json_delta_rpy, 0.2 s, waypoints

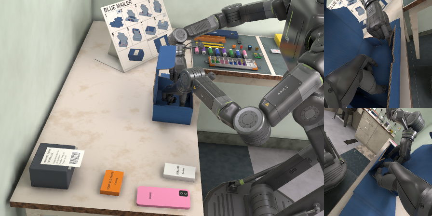R 433 -136 833, -3 13 -99, -15 98 14, 0, tips 33 78 94, 28 111 121, 5 40 64, -10 37 59, -22 38 54. L 453 23 837, 0 0 -100, -56 83 0, 43, tips 14 -8 125, 15 -89 126, 6 -44 73, -10 -40 65, -21 -40 58. Base. Camera 496 1343 1694, 0 -84 -55, -99 -6 9

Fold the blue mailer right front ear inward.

{"right": {"position": {"x": 6.1, "y": -16.7, "z": 0.2}, "rotation": {"roll": 0.0, "pitch": 0.0, "yaw": -6.7}, "thumb": {"thumb_x": -0.1, "thumb_y": 0.0, "thumb_z": 0.1}, "index": {"index_x": 0.3, "index_y": 0.8, "index_z": -0.3}, "middle": {"middle_x": 0.0, "middle_y": 0.0, "middle_z": -0.1}, "ring": {"ring_x": 0.0, "ring_y": 0.1, "ring_z": -0.1}, "little": {"little_x": 0.4, "little_y": -0.2, "little_z": 0.7}}, "left": {"position": {"x": -4.2, "y": 5.0, "z": -19.2}, "rotation": {"roll": 1.0, "pitch": 0.7, "yaw": 0.0}, "grip": 0.57, "thumb": {"thumb_x": 0.0, "thumb_y": 8.3, "thumb_z": -0.1}, "index": {"index_x": 0.0, "index_y": -5.7, "index_z": -0.6}, "middle": {"middle_x": 0.0, "middle_y": 0.0, "middle_z": -0.8}, "ring": {"ring_x": -0.1, "ring_y": 0.1, "ring_z": -0.8}, "little": {"little_x": 0.3, "little_y": 0.0, "little_z": 0.1}}, "base": {"forward": 0.0, "left": 0.1, "turn_left": 0.0}}
